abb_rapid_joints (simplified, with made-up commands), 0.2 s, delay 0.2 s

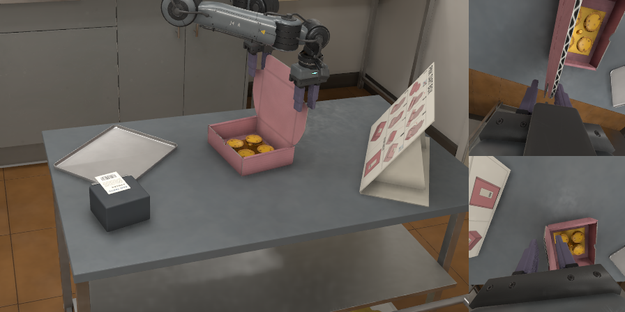R joints 17 -4 -20 70 -23 -87 -104, 489 -64 208, 0 -1 -100, -54 -84 0, 35. L joints -12 11 -43 106 28 -90 -17, 274 74 208, 0 0 -100, -54 -84 0, 35. Torso joints 738. Base. Camera 1051 -1632 1006, -38 77 -51, 88 47 6
T_ROB_R: MoveAbsJ [17.0,-4.3,-19.6,69.5,-23.4,-86.6,-104.0], v10, fine, tool0;
T_ROB_R: g_MoveTo 34.8;
T_ROB_L: MoveAbsJ [-11.6,11.1,-42.7,106.2,28.3,-90.3,-17.0], v10, fine, tool0;
T_ROB_L: g_MoveTo 35.4;
Set_torso [738.3];
Set_base [0.0,0.0,0.0];

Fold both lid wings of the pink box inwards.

T_ROB_R: MoveAbsJ [17.1,-4.3,-19.5,69.5,-23.4,-86.7,-104.1], v10, fine, tool0;
T_ROB_R: g_MoveTo 21.4;
T_ROB_L: MoveAbsJ [-11.6,11.2,-42.7,106.2,28.3,-90.4,-17.0], v10, fine, tool0;
T_ROB_L: g_MoveTo 31.3;
